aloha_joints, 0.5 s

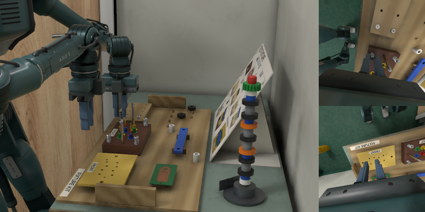R joints 55 45 -67 125 68 -101 74, 348 -157 157, 0 0 -100, 1 100 0, 19. L joints 41 42 -64 116 55 -95 -26, 360 157 77, 0 -1 -100, 100 -1 0, 13. Torso joints 449. Base. Camera 669 -1205 557, -13 94 -31, 99 14 1
[0.720, 0.730, -1.125, 2.033, 0.955, -1.662, -0.450, 0.11, 0.954, 0.785, -1.172, 2.187, 1.182, -1.758, 1.293, 0.17, 0.449, 0.000, 0.000, 0.000]

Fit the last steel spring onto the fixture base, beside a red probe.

[0.706, 0.729, -1.135, 2.014, 0.937, -1.639, -0.461, 0.08, 0.954, 0.785, -1.172, 2.187, 1.182, -1.758, 1.293, 0.17, 0.449, 0.000, 0.000, 0.000]
